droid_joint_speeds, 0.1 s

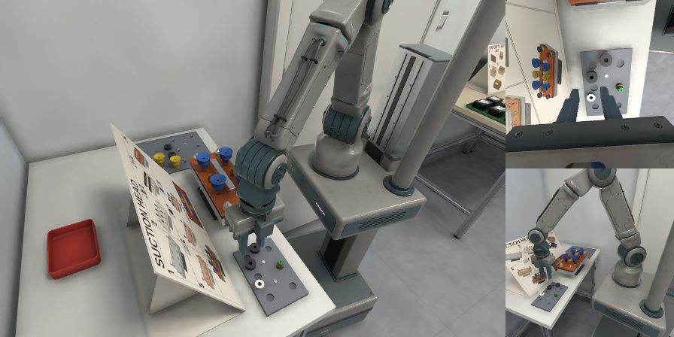R joints -37 23 -4 116 2 41 112, 429 245 102, 1 0 -100, -99 -17 -1, 33. Torso joints 526. Base. Camera 586 590 621, -30 -72 -63, -94 33 7

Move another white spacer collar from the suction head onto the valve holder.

[0.37, -0.33, -0.11, 0.21, 0.01, 0.12, -0.48, 0.70, 0.000, 0.000, 0.000, 0.00]
